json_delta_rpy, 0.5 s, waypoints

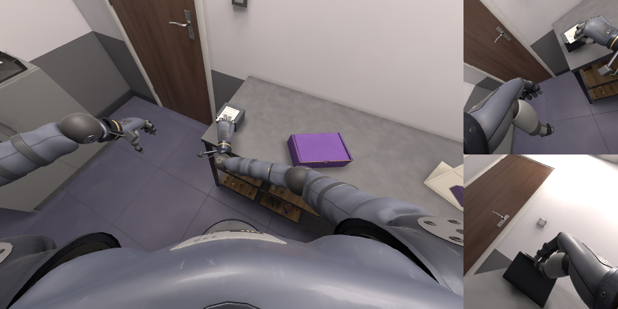R 633 10 880, 88 -9 -46, 46 -4 89, 0, tips 16 42 123, 22 54 126, 5 54 125, -13 51 121, -27 50 109. L 468 300 974, 0 0 -100, -97 26 0, 73, tips 15 -3 125, 21 -91 126, 4 -91 126, -13 -91 122, -27 -93 108. Base. Head -3 60. Camera 116 -3 1460, 49 -3 -87, -5 -100 0

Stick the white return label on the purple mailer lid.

{"right": {"position": {"x": -21.0, "y": 13.1, "z": 12.4}, "rotation": {"roll": 0.5, "pitch": 0.5, "yaw": 0.2}, "thumb": {"thumb_x": 1.5, "thumb_y": 17.4, "thumb_z": -7.1}, "index": {"index_x": -1.7, "index_y": -12.8, "index_z": -5.1}, "middle": {"middle_x": 0.2, "middle_y": -6.4, "middle_z": -3.2}, "ring": {"ring_x": 0.3, "ring_y": -2.6, "ring_z": -1.4}, "little": {"little_x": -0.1, "little_y": 0.1, "little_z": 0.0}}, "left": {"position": {"x": 0.5, "y": 0.2, "z": -0.2}, "thumb": {"thumb_x": 0.1, "thumb_y": 0.0, "thumb_z": 0.0}, "index": {"index_x": 0.0, "index_y": -0.1, "index_z": 0.0}, "middle": {"middle_x": 0.0, "middle_y": -0.2, "middle_z": 0.0}, "ring": {"ring_x": 0.0, "ring_y": 0.3, "ring_z": 0.0}, "little": {"little_x": -0.3, "little_y": 0.3, "little_z": 0.1}}, "base": {"forward": 0.1, "left": 0.0, "turn_left": 0.0}, "head": {"pan": -0.1, "tilt": 0.0}}
